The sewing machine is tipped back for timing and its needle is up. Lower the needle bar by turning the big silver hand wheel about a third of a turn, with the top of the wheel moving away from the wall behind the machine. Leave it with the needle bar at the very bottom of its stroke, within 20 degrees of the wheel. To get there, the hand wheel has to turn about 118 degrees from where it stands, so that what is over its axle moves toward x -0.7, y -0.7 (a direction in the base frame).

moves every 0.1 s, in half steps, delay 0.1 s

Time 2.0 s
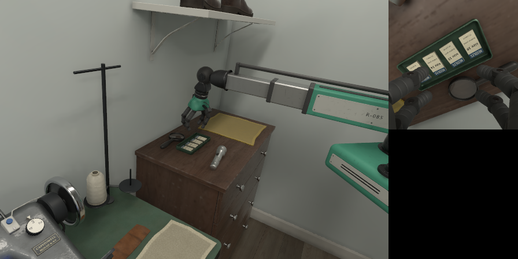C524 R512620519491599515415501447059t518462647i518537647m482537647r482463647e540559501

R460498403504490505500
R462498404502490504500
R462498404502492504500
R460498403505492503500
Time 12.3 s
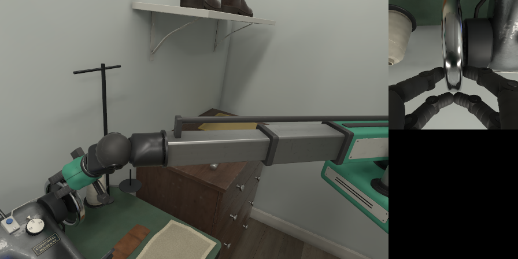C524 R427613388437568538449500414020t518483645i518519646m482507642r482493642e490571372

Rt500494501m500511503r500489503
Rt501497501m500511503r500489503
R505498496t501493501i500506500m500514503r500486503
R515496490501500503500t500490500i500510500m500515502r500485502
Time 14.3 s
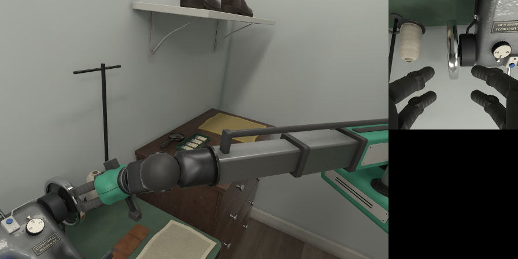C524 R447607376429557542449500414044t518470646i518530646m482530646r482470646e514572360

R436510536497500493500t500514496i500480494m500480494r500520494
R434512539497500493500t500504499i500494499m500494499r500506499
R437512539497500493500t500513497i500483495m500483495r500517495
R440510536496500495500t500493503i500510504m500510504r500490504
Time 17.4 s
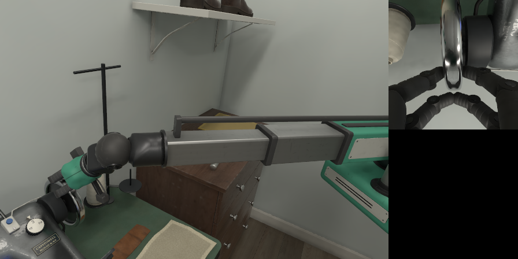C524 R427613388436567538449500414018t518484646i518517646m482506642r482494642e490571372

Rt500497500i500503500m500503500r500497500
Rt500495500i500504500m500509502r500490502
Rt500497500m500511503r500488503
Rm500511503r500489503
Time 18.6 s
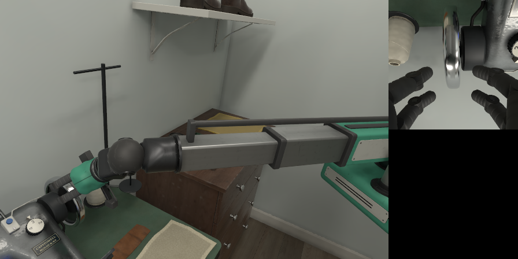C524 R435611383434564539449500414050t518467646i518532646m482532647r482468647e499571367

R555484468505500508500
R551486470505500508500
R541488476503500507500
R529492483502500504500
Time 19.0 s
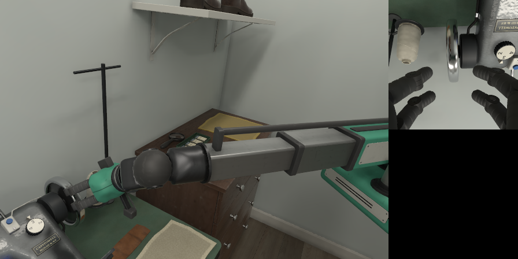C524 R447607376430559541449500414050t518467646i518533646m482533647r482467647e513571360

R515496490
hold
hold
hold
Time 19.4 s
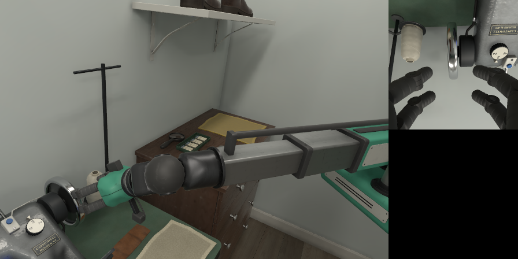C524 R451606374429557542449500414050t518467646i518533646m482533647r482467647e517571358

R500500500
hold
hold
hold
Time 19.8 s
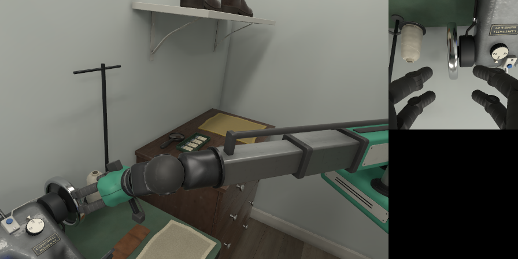C524 R451606374429557542449500414050t518467646i518533646m482533647r482467647e517571358

hold
hold
hold
hold
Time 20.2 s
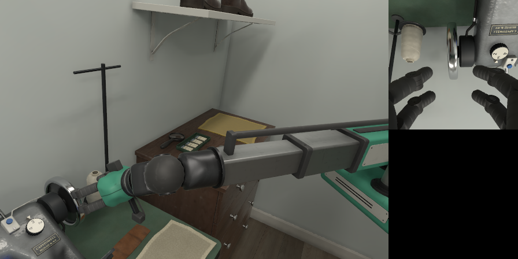C524 R451606374429557542449500414050t518467646i518533646m482533647r482467647e517571358

done
